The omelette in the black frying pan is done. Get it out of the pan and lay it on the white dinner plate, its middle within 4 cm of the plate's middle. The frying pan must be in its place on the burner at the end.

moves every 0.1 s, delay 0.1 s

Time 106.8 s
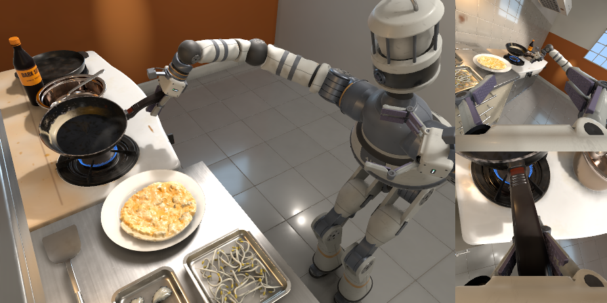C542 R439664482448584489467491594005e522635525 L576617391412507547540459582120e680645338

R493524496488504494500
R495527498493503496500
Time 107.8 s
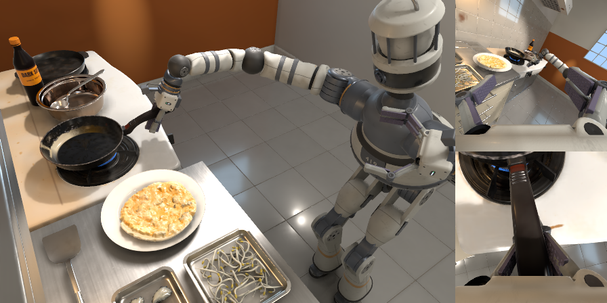C542 R437679481457589484471503596004e520641522 L576617391412507547540459582120e680645338

hold
hold
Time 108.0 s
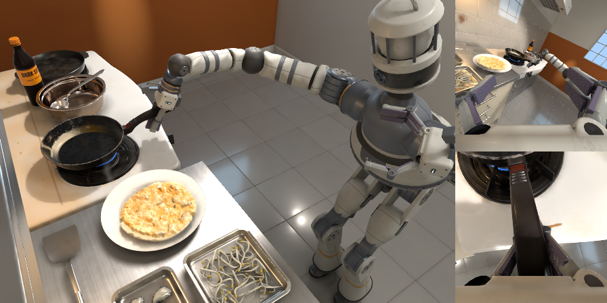C542 R437679481456589484471503596004e520641522 L576617391412507547540459582120e680645338

hold
R499499500503500498540
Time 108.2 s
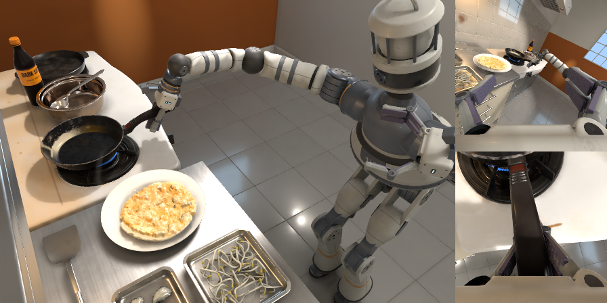C542 R437679480456589484471503596004e520641522 L576617391412507547540459582120e680645338

R499499500503500498540
R499501500502500499540
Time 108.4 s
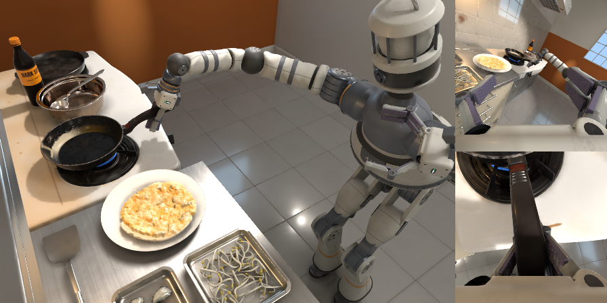C542 R437679480459590486470501596003e519640519 L576617391412507547540459582120e680645338

R499501502500501501540
R500500501500501500540
